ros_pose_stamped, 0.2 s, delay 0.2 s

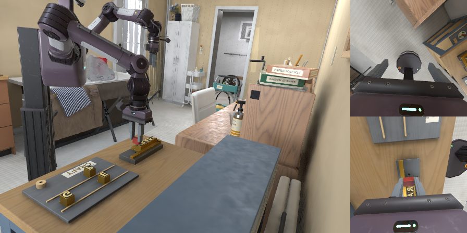R 377 -501 88, -1 0 -100, -73 69 1, 29. L 510 47 330, 0 0 -100, 0 -100 0, 110. Base. Camera 288 -1376 456, 25 92 -29, 97 -24 9
right_pose: {position: {x: 0.3768, y: -0.5014, z: 0.0878}, orientation: {x: 0.395, y: -0.919, z: -0.002, w: 0.002}}
right_gripper: {position: 0.0287}
left_pose: {position: {x: 0.5099, y: 0.0467, z: 0.3298}, orientation: {x: -1.000, y: 0.000, z: 0.001, w: 0.001}}
left_gripper: {position: 0.1100}
base: {forward: 0.0000, left: 0.0000, turn_left: 0.000}

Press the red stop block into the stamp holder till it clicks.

right_pose: {position: {x: 0.3763, y: -0.5005, z: 0.0700}, orientation: {x: 0.395, y: -0.919, z: -0.002, w: 0.002}}
right_gripper: {position: 0.0183}
left_pose: {position: {x: 0.5099, y: 0.0468, z: 0.3297}, orientation: {x: -1.000, y: 0.000, z: 0.001, w: 0.001}}
